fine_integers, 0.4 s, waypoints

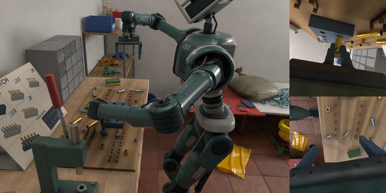R 399 -179 246, 0 0 -100, 97 25 0, 110. L 457 155 76, 0 -84 -55, 100 0 0, 16. Base. Camera 252 1066 598, 4 -90 -42, -100 -5 3
39856,-17870,24635,19259,24802,15,11000,45664,15533,7562,16227,16216,-8715,1569,0,0,0

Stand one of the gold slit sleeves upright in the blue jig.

39863,-17902,24629,19260,24800,12,11000,45719,15490,6678,16197,16132,-8697,0,2,3,1
